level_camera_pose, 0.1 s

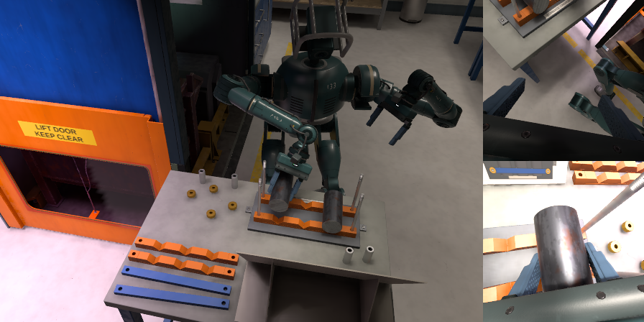R 121 902 841, -40 79 -47, -92 -34 19, 62. L 486 821 1055, -48 85 -22, -42 0 91, 110. Base. Camera 1725, 0 67 74, 100 1 0
R530725460460579453408466519062 L621705514452585478458500591110 B500500500

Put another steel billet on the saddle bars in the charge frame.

R530726458461578451408466519052 L622705514452585478458500591110
